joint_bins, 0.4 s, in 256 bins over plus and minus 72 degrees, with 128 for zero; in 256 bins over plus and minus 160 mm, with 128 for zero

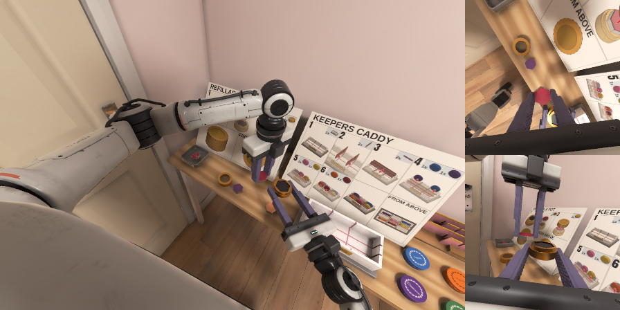R joints -4 22 -36 106 -61 4 -104, 471 10 128, 73 68 0, 68 -73 -1, 59. L joints 73 22 -72 91 74 -101 122, 476 79 157, 0 0 -100, 84 -54 0, 37. Torso joints 382. Base. Camera 143 32 591, 63 27 -73, 40 -92 0

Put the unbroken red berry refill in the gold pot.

128 128 128 128 128 128 128 91 132 112 128 120 128 125 130 62 128 128 128 128
